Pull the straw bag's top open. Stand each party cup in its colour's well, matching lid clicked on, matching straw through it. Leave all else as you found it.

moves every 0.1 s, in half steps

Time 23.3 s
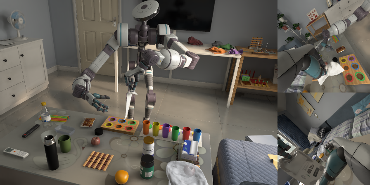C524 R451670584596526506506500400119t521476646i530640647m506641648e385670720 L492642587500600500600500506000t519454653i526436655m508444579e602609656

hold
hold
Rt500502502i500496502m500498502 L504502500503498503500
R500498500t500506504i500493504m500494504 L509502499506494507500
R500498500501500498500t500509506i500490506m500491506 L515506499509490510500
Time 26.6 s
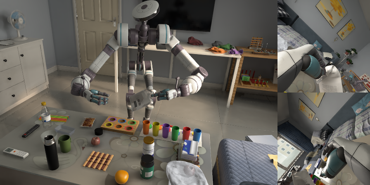C524 R448660585599515506506500400055t521520653i529595655m506596654e385671720 L532657590401515503504509600000t518453653i526436655m508444579e642657713

R500496500 L520510503515482518500
L514508503510488512500
L507506503506492507500
L502502501503496503500
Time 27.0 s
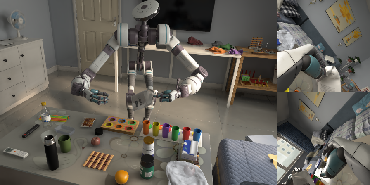C524 R448659585599514506506500400055t521520653i529595655m506596654e385671720 L535658590400506494494501600000t518452653i526436655m508444579e644658718

hold
L500500500
hold
hold
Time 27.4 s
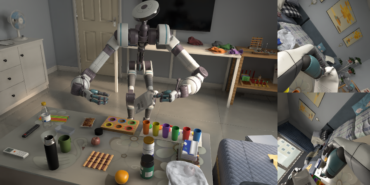C524 R448659585599514506506500400055t521520653i529595655m506596654e385671720 L535658590400505493493500600000t517452652i526437655m508444579e644658718

hold
hold
hold
hold
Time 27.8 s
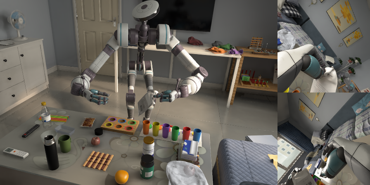C524 R448659585599514506506500400055t521520653i529595655m506596654e385671720 L535658590400505493493500600000t517451652i526437655m508444579e644658718

hold
hold
hold
hold
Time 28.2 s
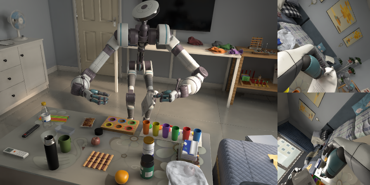C524 R448659585599514506506500400055t521520653i529595655m506596654e385671720 L535658590400505493493500600000t517451652i526437655m508444579e644658718

hold
hold
hold
hold
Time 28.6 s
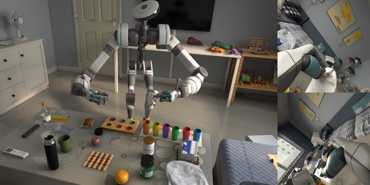C524 R448659585599514506506500400055t521520653i529595655m506596654e385671720 L535658590400505493493500600000t517451652i526437655m508444579e644658718

hold
hold
hold
hold
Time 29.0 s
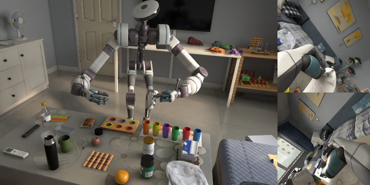C524 R448659585599514506506500400055t521520653i529595655m506596654e385671720 L535658590400505493493500600000t517451652i526437655m508444579e644658718

hold
hold
hold
hold
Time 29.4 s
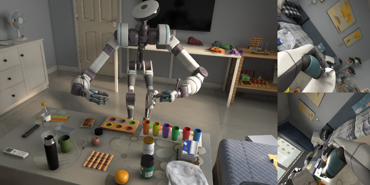C524 R448659585599514506506500400055t521520653i529595655m506596654e385671720 L535658590400505493493500600000t517451652i526437655m508444579e644658718

hold
hold
hold
hold
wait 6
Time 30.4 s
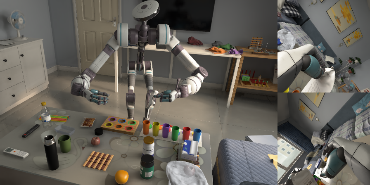C524 R448659585599514506506500400055t521520653i529595655m506596654e385671720 L535658590400505493493500600000t517451652i526437655m508444579e644658718

hold
hold
hold
hold
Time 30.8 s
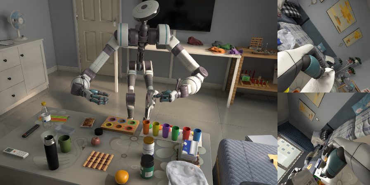C524 R448659585599514506506500400055t521520653i529595655m506596654e385671720 L535658590400505493493500600000t517451652i526437655m508444579e644658718

hold
hold
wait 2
R500500500503500499500t500497500i500503500m500502500 L500492500
R500502500504500500500t500494500i500506500m500506500 L500482500
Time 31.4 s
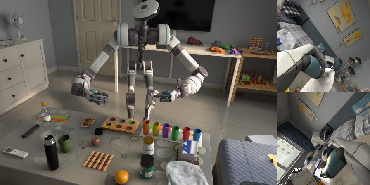C524 R448659585599514506506501400055t521520653i529596655m506596654e385671720 L535658590400505493493500600000t517451652i526437655m508444579e645658718

R502502501506500500500t500491500i500509500m500509500 L498468499
R502502501508502501500t500489500i500511500m500511500 L494456498
R503504499510502502500t500488500i500511500m500511500 L483444494500496500500
R502504501512502502500t500491500i500509500m500509500 L469440491500494500500
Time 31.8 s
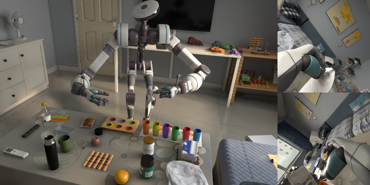C524 R449660585599514506505507400079t521508653i530608655m506608654e383669720 L533649590400505492492500600000t517451652i526437655m508444579e649650714

R502504501510502502500m500505500 L464450487501494498500
R502504501509502503500 L463460486501494498500
R502504501507502503500 L463466486500492500500
R500502500510502502500 L452468484500490500500e499406434
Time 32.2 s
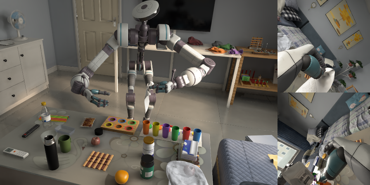C524 R449661585599516506504514401089t521503653i530613655m506613654e380667720 L525639587401505487487500599000t517451652i526437655m508444579e653631702

R502506501512502502500 L443470481500488500500
R503504499512502502500 L436476478501486498500
R503504499512502502500 L432484477501486498500e460424423
R503504499512502502500 L430490476501486498500
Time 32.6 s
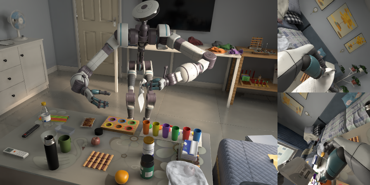C524 R450662585598516506502523403089t521503653i530613655m506613654e378664720 L512634582403504478478500598000t517451652i526437655m508444579e647615687

R503504499514502503500 L429494478501486498500
R504504500512502502500 L434496482501486498500t509467486
R504504501510502502500 L444494483501488498500
R502504501508502501500 L458496486500492500500
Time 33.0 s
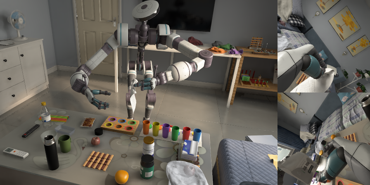C524 R451663585598517506501531405089t521503653i530613655m506613654e375661719 L499633577405505469469500595000t516451652i526437655m508444579e636610675

L471496491500494500500
R502500501502500501500 L485498494
R502500501502500501500 L494498498
hold
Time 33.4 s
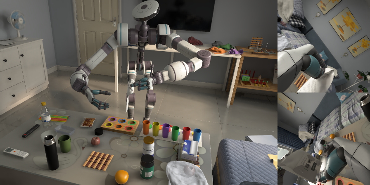C524 R451663585598517506500534406089t521503653i530613655m506613654e375660719 L495632576406505467467500594000t516451652i526437655m508444579e632610672

hold
hold
R512504502498500499500t500501500m500499500
R528510504496500500500t500504500i500496500m500496500
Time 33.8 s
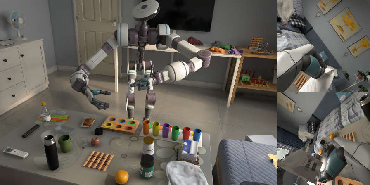C524 R451663585598517506500533406089t521503653i530613655m506613654e375660719 L495632576406505467467500594000t516451652i526437655m508444579e632610672

R551522506496502500500t500505500i500495500m500495500
R566530507493502502500t500503500i500498500m500499500
R577534510491502501500t500512500i500493500m500496500
R580532509491502501500t500501500i500499500m500499500
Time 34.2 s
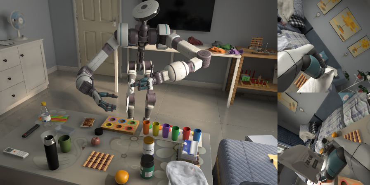C524 R465669586598518504499529404079t521509653i530609655m506609654e380666720 L495632576406505467466500594000t516451652i526437655m508444579e632610672

R574526508494502500500t500508500i500494500m500496500e526524499
R564516505t500495500i500502500m500501500e521516495
R555510501498500499500e518512492
R551504502
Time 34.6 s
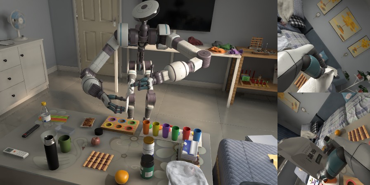C524 R479673587598518503498526403077t521510653i529607655m506608654e385670718 L495632576406505467467500594000t516451652i526437655m508444579e632610672

R547500500
R546498498
R544496497
R544492497
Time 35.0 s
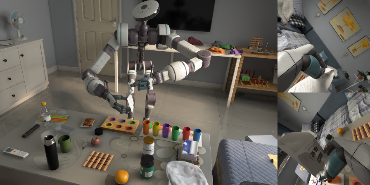C524 R489673587598518503498525403079t521508653i530608655m506608654e389672715 L495632576406505467466500594000t516451652i526437655m508444579e632610672

R544490497
R544488495
R542486496
R537486497
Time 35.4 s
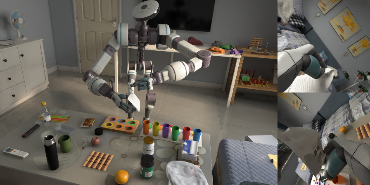C524 R498671586598518503498526403079t521508653i530608655m506608654e393673712 L495632576406505467466500594000t516451652i526437655m508444579e632610672

R527488495
R518494498
R509498499
hold
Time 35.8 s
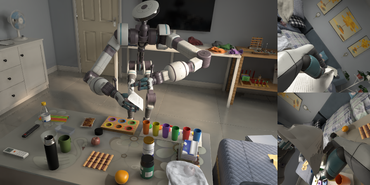C524 R503669586598518503498525403079t521508653i530608655m506608654e395673710 L495632576406505467467500594000t516451652i526437655m508444579e632610672

hold
hold
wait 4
R496500500
R493502502
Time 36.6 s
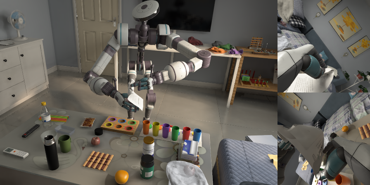C524 R502669586598518503498525403079t521508653i530608655m506608654e395673710 L495632576406505467467500594000t516451652i526437655m508444579e632610672

R487506501
R482508502
R478510502
R477510504
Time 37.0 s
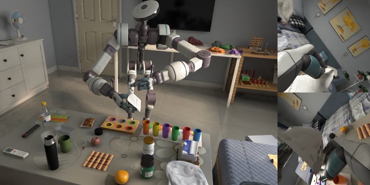C524 R498671586598518503498525403079t521508653i530608655m506608654e393673711 L495632576406505467467500594000t516451652i526437655m508444579e632610672

R475508504
R476506502
R476506502
R476508502
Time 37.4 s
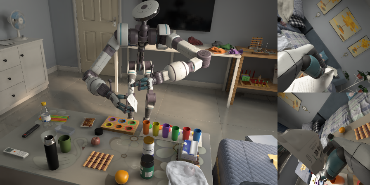C524 R493672587598518503498525403079t521508653i530608655m506608654e391673714 L495632576406505467467500594000t516451652i526437655m508444579e632610672

R476506502
R478504502
R484502503
R489504500
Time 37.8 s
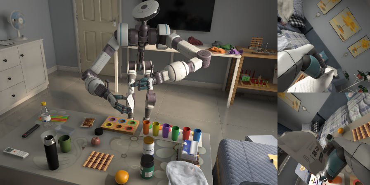C524 R489673587598518503498525403079t521508653i530608655m506608654e389672716 L495632576406505467467500594000t516451652i526437655m508444579e632610672

hold
hold
hold
R500498500501502498500t500496500i500504500m500503500
R500498500501502496500t500493500i500507500m500507500
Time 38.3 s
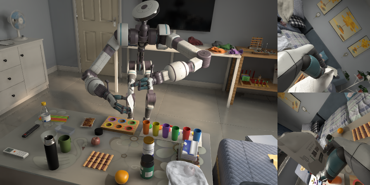C524 R488673587598517502498526403083t521506653i530610655m506610654e389672716 L495632576406505467467500594000t516451652i526437655m508444579e632610672

R501498498504502495500t500490500i500510500m500510500e500498500
R501498498505502493500t500489500i500511500m500511500e501500498
R501498498505502491500t500489500i500507501m500511500
R503500499505502491500t500490499i500509499m500510500
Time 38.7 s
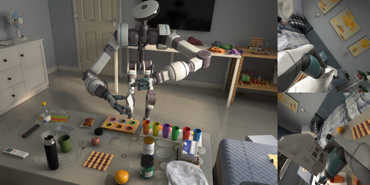C524 R489672587599512502498529404110t521492653i530622655m506624655e390673716 L495632576406505467467500594000t516451652i526437655m508444579e632610672

R503496497505502491500i500506499
R503496497505502491500
R501496496505502491500
R501498498505502491500
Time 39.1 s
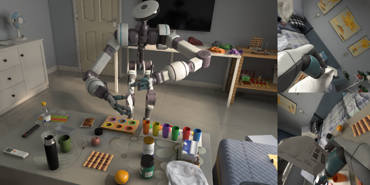C524 R489671586600506501499533406119t521488652i530628654m506628655e391674717 L495632576406505467467500594000t516451652i526437655m508444579e632610672

R501498498505502491500
R501496498507502492500
R503496497507502492500
R503496497505502493500
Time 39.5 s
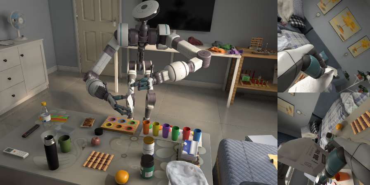C524 R490671586600500499499538407119t521488652i530628654m506628655e392675717 L495632576406505467467500594000t516451652i526437655m508444579e632610672

R503498499503502493500
R500498500502502494500
hold
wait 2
Rt500501501i500497501m500497500
